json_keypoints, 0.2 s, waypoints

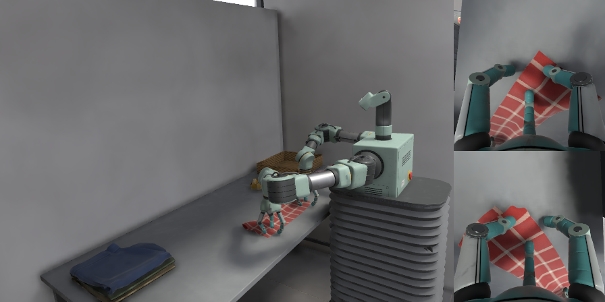R 386 9 801, 0 0 -100, -52 86 0, 53, tips 0 -35 147, 30 17 147, -30 17 147. L 380 349 800, 0 0 -100, 48 88 0, 54, tips 0 35 147, 30 -18 146, -30 -17 147. Base. Camera -368 1459 1492, 64 -73 -24, -76 -64 -8
{"right": {"points": [386.7, 9.3, 920.5, 405.3, -21.9, 800.5, 367.4, 40.6, 800.6], "thumb": [0.0, -34.9, 146.7], "index": [29.8, 17.1, 146.6], "middle": [-29.8, 17.3, 146.6]}, "left": {"points": [380.4, 349.1, 920.2, 398.1, 381.8, 800.3, 362.9, 317.1, 800.1], "thumb": [0.0, 34.7, 146.8], "index": [30.2, -17.6, 146.4], "middle": [-30.2, -17.4, 146.5]}, "base": [0.0, 0.0, 0.000]}

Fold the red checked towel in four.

{"right": {"points": [384.2, 9.2, 912.4, 402.9, -22.3, 792.3, 364.7, 40.7, 792.4], "thumb": [0.0, -35.5, 147.1], "index": [30.8, 17.6, 146.9], "middle": [-30.1, 17.5, 146.7]}, "left": {"points": [379.6, 348.4, 912.7, 397.5, 381.2, 792.8, 362.2, 316.3, 792.6], "thumb": [0.0, 34.5, 146.5], "index": [30.4, -17.8, 146.5], "middle": [-30.5, -17.7, 146.6]}, "base": [0.0, -0.1, 0.000]}
